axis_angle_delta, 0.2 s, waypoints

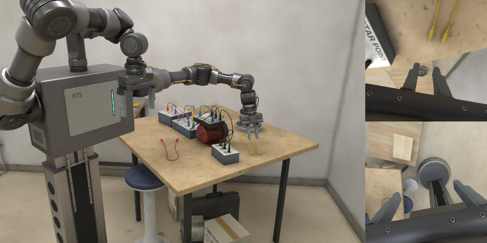R 312 54 422, 0 0 -100, 0 -100 0, 110. L 375 755 121, 25 -7 -96, 68 72 12, 28. Base. Camera 1045 -537 709, -63 70 -34, 74 67 0

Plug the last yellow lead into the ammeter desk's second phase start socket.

right position: 0.0 0.0 0.0
left position: -1.2 3.4 -5.0; rotation: -0.34 0.24 0.91 15.7
base: 0.0 0.0 0.0
